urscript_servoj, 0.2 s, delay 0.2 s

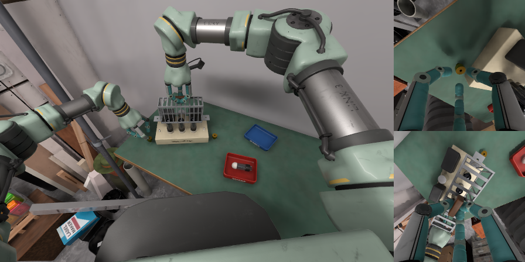R joints 105 7 -102 72 -108 100 37, 566 8 240, 8 0 -100, -99 7 -8, 7, tips 0 -21 147, 6 4 146, -5 5 147. L joints 75 37 -86 77 -111 86 -21, 562 188 56, -2 -30 -95, 83 -53 15, 33, tips 0 24 147, 21 -12 147, -21 -12 146. Torso joints 437. Base. Head -6 50. Camera 95 -3 608, 64 -7 -77, -11 -99 0
servoj([1.8290, 0.1174, -1.7784, 1.2550, -1.8817, 1.7419, 0.6421]) # right
rq_move(242) # right
set_thumb([0.000, -0.021, 0.147]) # right
set_index([0.006, 0.004, 0.146]) # right
set_middle([-0.005, 0.005, 0.147]) # right
servoj([1.3086, 0.6421, -1.5008, 1.3489, -1.9454, 1.5046, -0.3669]) # left
rq_move(196) # left
set_thumb([0.000, 0.024, 0.147]) # left
set_index([0.021, -0.012, 0.147]) # left
set_middle([-0.021, -0.012, 0.146]) # left
set_torso([0.437])
set_base([0.000, 0.000, 0.0000])
set_head([-0.1080, 0.8742])

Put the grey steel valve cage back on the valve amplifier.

servoj([1.7378, 0.1071, -1.7969, 1.2649, -1.9246, 1.6632, 0.6964]) # right
rq_move(254) # right
set_thumb([0.000, -0.008, 0.142]) # right
set_index([-0.007, -0.004, 0.138]) # right
set_middle([0.008, -0.004, 0.138]) # right
servoj([1.3089, 0.6342, -1.5021, 1.3344, -1.9430, 1.5065, -0.3743]) # left
rq_move(195) # left
set_index([0.022, -0.012, 0.146]) # left
set_middle([-0.022, -0.012, 0.146]) # left
set_base([0.000, 0.000, 0.0003])
